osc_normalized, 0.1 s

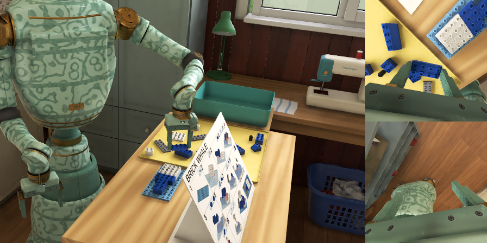R 358 -203 713, 0 0 -100, 0 -100 0, 110. L 437 283 878, 0 0 -100, -32 -95 0, 63. Base. Camera 1485 -445 1579, -74 52 -43, 55 84 7

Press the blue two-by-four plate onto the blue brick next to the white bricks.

[0.000, 0.000, 0.000, 0.000, 0.000, 0.000, -1.00, 0.094, -0.135, -0.010, -0.011, 0.002, -0.172, 0.04, 0.000, 0.000, 0.000]
